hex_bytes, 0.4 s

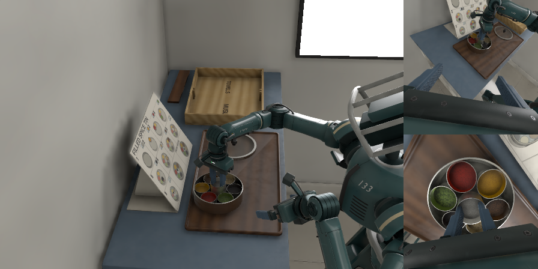R 26 1174 1401, 0 100 0, -77 0 64, 31. L 184 952 1028, -41 60 68, 85 0 52, 110. Base. Camera 1257, -2 57 82, 100 3 0

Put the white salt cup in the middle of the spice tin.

80180491A800800800AFE800800800800800800000800800800
